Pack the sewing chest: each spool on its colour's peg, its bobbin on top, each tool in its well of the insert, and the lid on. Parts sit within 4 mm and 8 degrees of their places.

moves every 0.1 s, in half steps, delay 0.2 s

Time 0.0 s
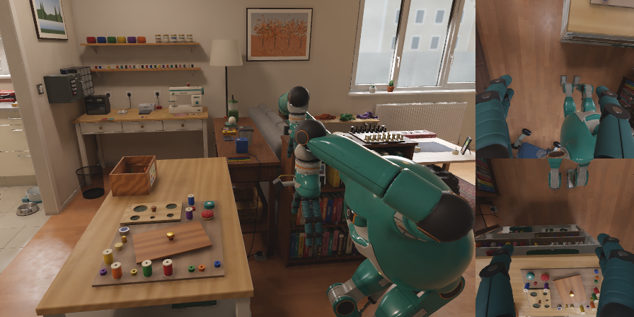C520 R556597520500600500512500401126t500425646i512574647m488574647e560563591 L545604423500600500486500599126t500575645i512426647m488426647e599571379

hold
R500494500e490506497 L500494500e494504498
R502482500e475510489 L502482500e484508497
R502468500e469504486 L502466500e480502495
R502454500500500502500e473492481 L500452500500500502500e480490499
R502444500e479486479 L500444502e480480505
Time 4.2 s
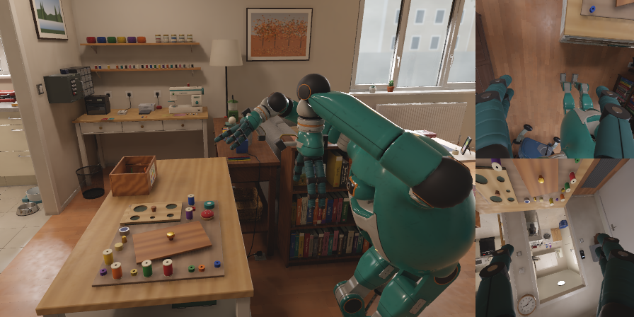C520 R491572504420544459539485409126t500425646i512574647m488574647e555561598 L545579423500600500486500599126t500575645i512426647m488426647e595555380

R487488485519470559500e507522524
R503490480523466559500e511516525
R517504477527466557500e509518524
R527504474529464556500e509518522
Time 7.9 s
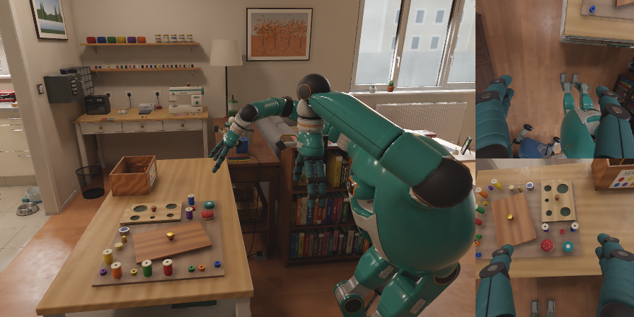C520 R481606540443582494490500599126t500425646i512574647m488574647e558562603 L545579423500600500486500599126t500575645i512426647m488426647e595555380

R498556470501510486500t500511500i500489500m500489500
R498568462501518480500t500508499i500490499m500490499
R497582454501524474500t500507500i500489500m500489500
R497590452498526472500t500506500i500489500m500489500
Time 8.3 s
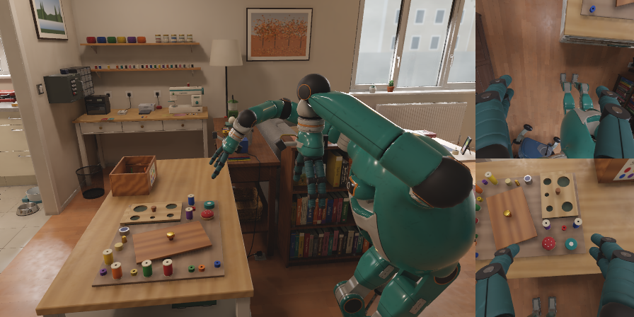C520 R481611537445584496492500600112t500435646i512564647m488564647e554564599 L545579423500600500486500599126t500575645i512426647m488426647e595555380

R498586456499524474500t500506500i500488500m500488500
R496574466499518478500t500507500i500489500m500489500
R497556478497510486500t500508500i500489500m500489500
R499542488498506494500t500508500i500488500m500488500
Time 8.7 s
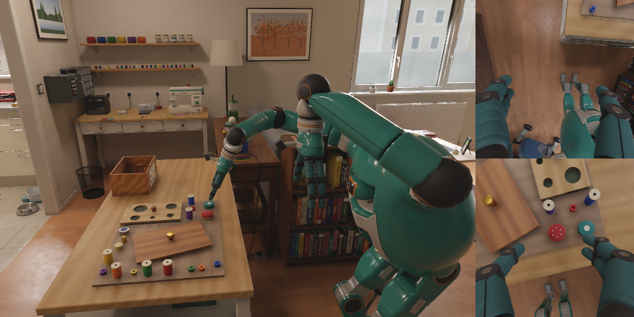C520 R481632526465594504512500599088t500444646i512549647m488549647e545572583 L545579423500600500486500599126t500575645i512426647m488426647e595555380

R500522496t500509500i500488500m500488500
Rt500509500i500488500m500488500
R500500500t500509500i500495500m500495500
Rt500511500i500495500m500495500
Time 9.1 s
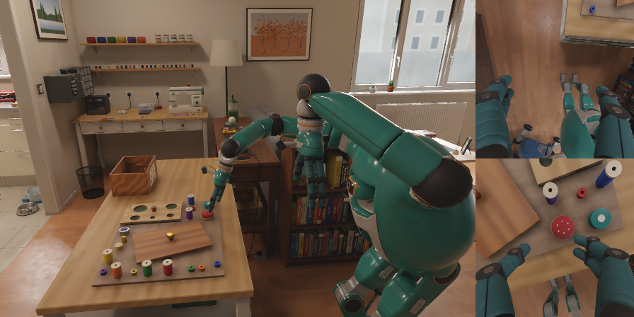C520 R481641523472596505518500598064t500454646i512535647m488535647e543577578 L545579423500600500486500599126t500575645i512426647m488426647e595555380

Rt500512500
Rt500502499i500496499m500496499
Rt500510498i500490498m500490498
Rt500503499i500498499m500498499
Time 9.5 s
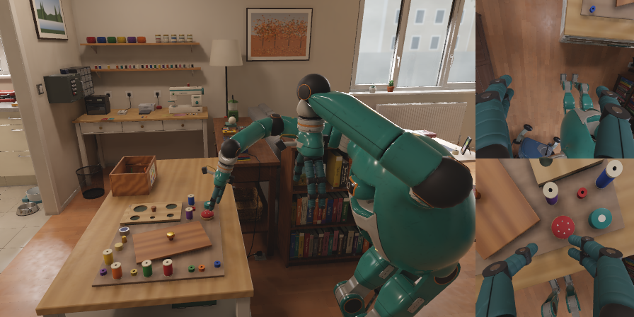C520 R481641523471596505517500598045t500466646i512528647m488528647e543577578 L545579423500600500486500599126t500575645i512426647m488426647e595555380

Rt500511498i500494499m500494499 B501498503
Rt500500501i500504501m500504501 B502495507
Rt500499501 B503491513
B505487518
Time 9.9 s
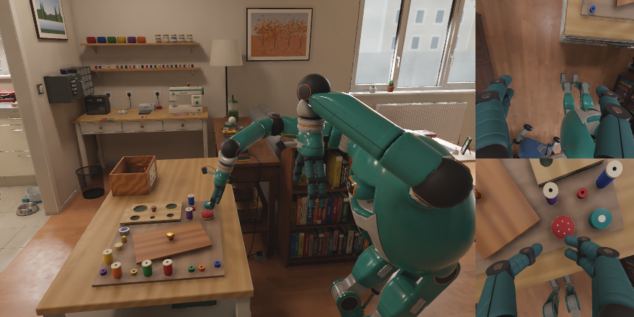C520 R480641523471596505517500599032t500473644i512523646m488523646e543577578 L545579423500600500486500599126t500575645i512426647m488426647e595555380

B507483524
B508480529
B510477533
B511475537
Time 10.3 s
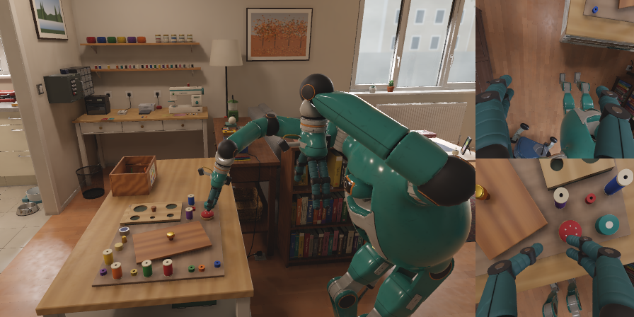C520 R478641520471596504513500599036t500473645i512526646m488526646e536577577 L547579423500600500482500598126t500575645i512426647m488426647e599555383

B512472541
B513469544
B514467547
B515466550
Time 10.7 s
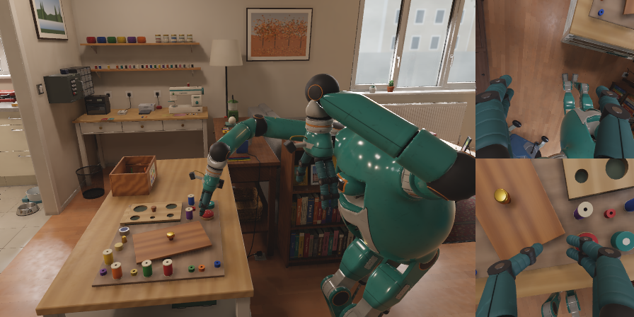C520 R470641510471596500501500600036t500473645i512526647m488526647e522577575 L550579422500600500470500595126t500575645i512426647m488426647e606555388

B516464553
B516463554
B516462555
B517463555
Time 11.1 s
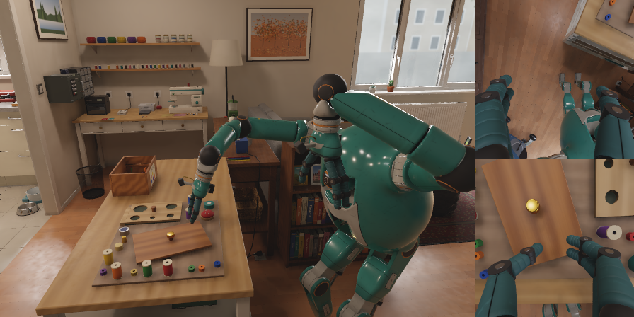C520 R462641497471596496486500599036t500473645i512526647m488526647e504577569 L554579422500600500456500590126t500575645i512426647m488426647e615555397

B517462556
B517462555
B516463554
B516465552
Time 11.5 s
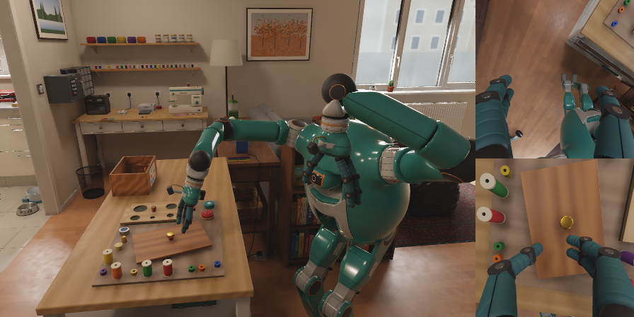C520 R457641484472596492472500596036t500473645i512526647m488526647e485577559 L559579423500600500444500583126t500575645i512426647m488426647e623555408

B515466549
B514468547
B513470544
B511472540
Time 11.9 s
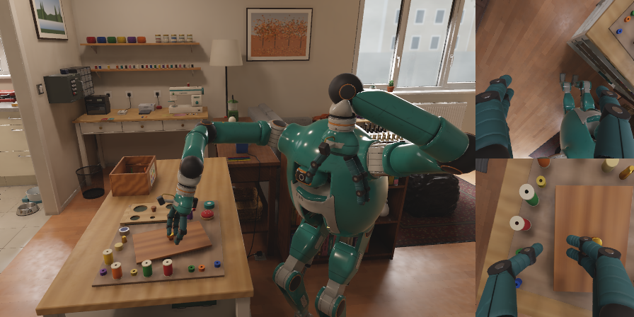C520 R452641466474596487455500589036t500473645i512526647m488526647e469577547 L564579424500600500430500571126t500575645i512426647m488426647e629555420

B510475536
B509478532
B508481527
B506485522
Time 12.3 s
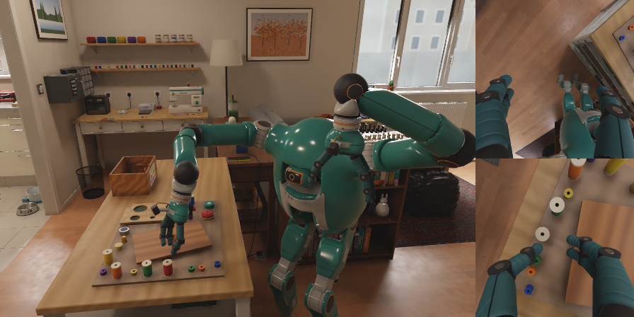C520 R451641453476596484444500583036t500473645i512526647m488526647e458577536 L567579426500600500421500562126t500575645i512426647m488426647e633555429

B505489517
B503492512
B502495507
hold
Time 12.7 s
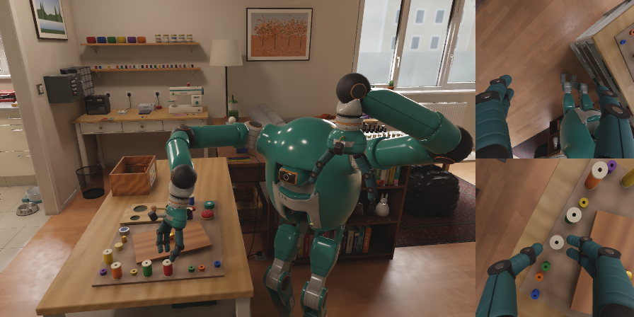C520 R451641446477596482438500579036t500473645i512526647m488526647e452577529 L569579427500600500417500556126t500575645i512426647m488426647e634555435

hold
hold
hold
hold
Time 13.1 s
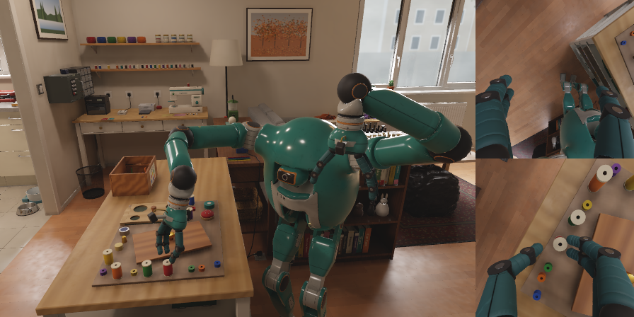C520 R452641445477596482437500578036t500473645i512526647m488526647e451577528 L569579427500600500417500555126t500575645i512426647m488426647e634555436

E499501
E483509
E456522
E428537
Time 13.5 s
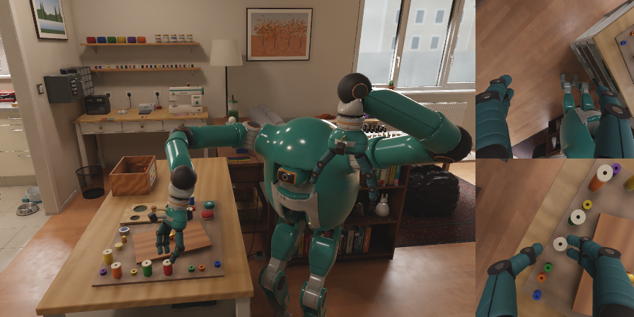C520 R452641445477596482437500578036t500473645i512526647m488526647e451577528 L569579427500600500417500555126t500575645i512426647m488426647e634555436

E415543
E425538
hold
hold
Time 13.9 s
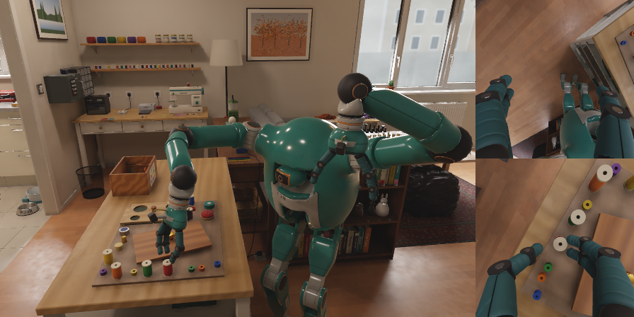C520 R452641445477596482437500578036t500473645i512526647m488526647e451577528 L569579427500600500417500555126t500575645i512426647m488426647e634555436

hold
hold
hold
hold
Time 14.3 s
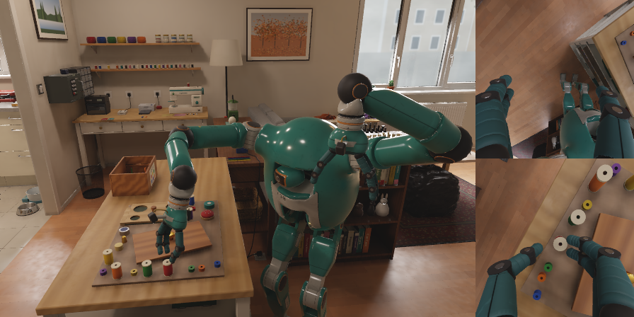C520 R452641445477596482437500578036t500473645i512526647m488526647e451577528 L569579427500600500417500555126t500575645i512426647m488426647e634555436

hold
R497512507
R495528513500498500500
R494540510
R498544506
R499536502
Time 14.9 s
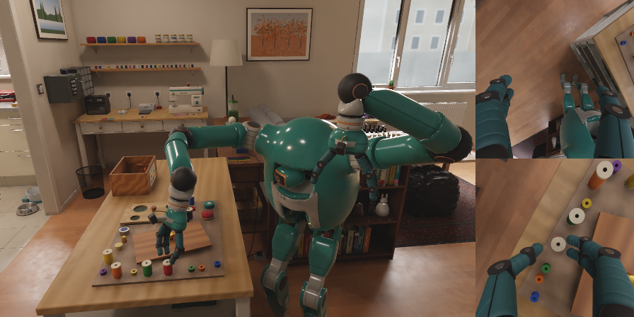C520 R451644446477596482437500578036t500473645i512526647m488526647e450578529 L569579427500600500417500555126t500575645i512426647m488426647e634555436

R500526500
R500512500
R500504500
hold
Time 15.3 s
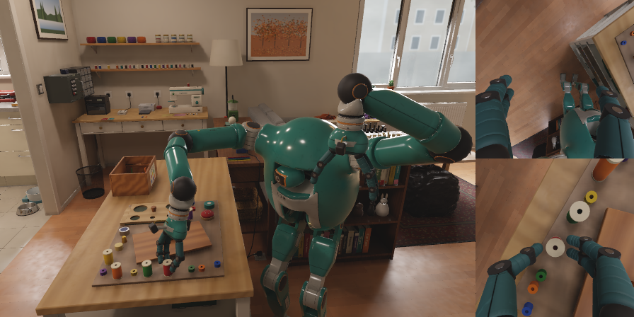C520 R451651447477596482437500577036t500473645i512526647m488526647e450582529 L569579427500600500417500555126t500575645i512426647m488426647e634555436

hold
R501498498t500505500i500495500m500495500
L503500499e505494504
Rt500505500i500495500m500495500 L505500498e512492507
R500498500t500505500i500495500m500495500 L507500499e512492507
Rt500505500i500495500m500495500 L510500497e512492507
